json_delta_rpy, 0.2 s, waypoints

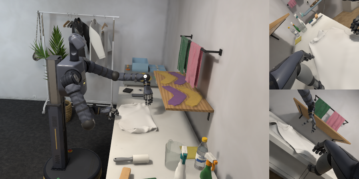R 377 -4 123, 69 7 -72, 71 7 70, 47, tips 15 18 125, 21 80 126, 4 80 126, -13 81 122, -27 83 110. L 645 117 228, 1 0 -100, -17 99 0, 96, tips 15 10 124, 21 -100 126, 4 -105 125, -13 -105 122, -28 -103 103. Base. Camera 495 -1775 1042, 2 94 -35, 100 0 6

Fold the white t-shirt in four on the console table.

{"right": {"position": {"x": 5.6, "y": 0.7, "z": 11.7}, "rotation": {"roll": -1.1, "pitch": 6.5, "yaw": -0.1}, "grip": 0.53, "thumb": {"thumb_x": -0.2, "thumb_y": -3.8, "thumb_z": 0.0}, "index": {"index_x": 0.0, "index_y": -0.3, "index_z": -0.2}, "middle": {"middle_x": 0.0, "middle_y": 0.0, "middle_z": -0.5}, "ring": {"ring_x": 0.0, "ring_y": -1.1, "ring_z": 0.1}, "little": {"little_x": 0.0, "little_y": -1.3, "little_z": -0.5}}, "left": {"position": {"x": 0.1, "y": 0.1, "z": 0.1}, "thumb": {"thumb_x": -0.1, "thumb_y": 0.0, "thumb_z": 0.1}, "index": {"index_x": 0.1, "index_y": -3.7, "index_z": -1.4}, "middle": {"middle_x": 0.1, "middle_y": -0.2, "middle_z": 0.0}, "ring": {"ring_x": -0.1, "ring_y": -0.1, "ring_z": 0.0}, "little": {"little_x": 0.1, "little_y": -0.2, "little_z": 0.1}}}
